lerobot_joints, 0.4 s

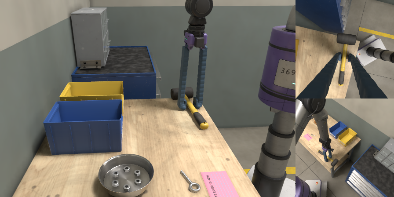R joints 40 47 133 1 0 88, 413 -320 25, 0 0 -100, -78 62 -1, 41. Torso joints 389. Camera 1260 162 494, -69 -59 -42, -65 76 0
{"j1.pos": 40.0, "j2.pos": 46.6, "j3.pos": 132.6, "j4.pos": 0.7, "j5.pos": 0.4, "j6.pos": 87.7, "grip.pos": 22, "t1.pos": 389.3}

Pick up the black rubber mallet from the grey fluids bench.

{"j1.pos": 39.9, "j2.pos": 46.7, "j3.pos": 132.5, "j4.pos": 0.6, "j5.pos": 0.4, "j6.pos": 87.9, "grip.pos": 0, "t1.pos": 389.2}
